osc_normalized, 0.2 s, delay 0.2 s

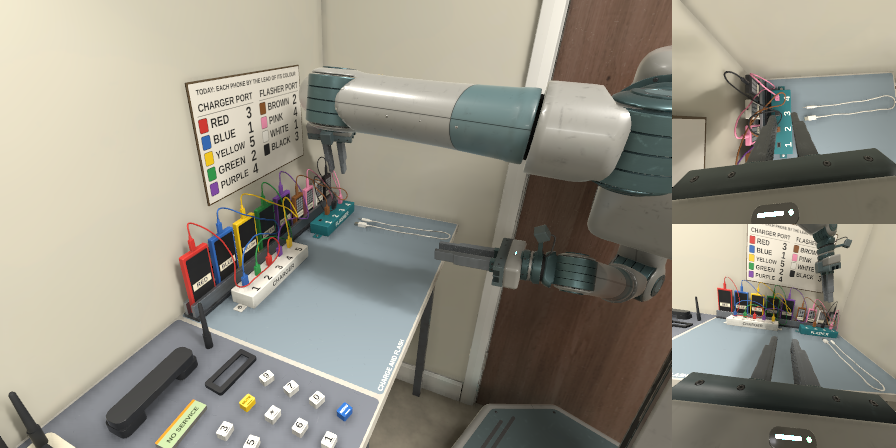R 372 133 113, 96 27 -10, 28 -96 1, 26. L 799 52 190, 18 -34 -92, -90 -44 -1, 27. Base. Camera 7 815 569, 64 -61 -46, -69 -72 -1

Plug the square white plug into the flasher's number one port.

[0.000, 0.000, 0.000, 0.000, 0.000, 0.000, 0.60, -0.077, -0.009, -0.038, 0.179, -0.003, -0.357, 0.58, 0.000, 0.000, 0.000]
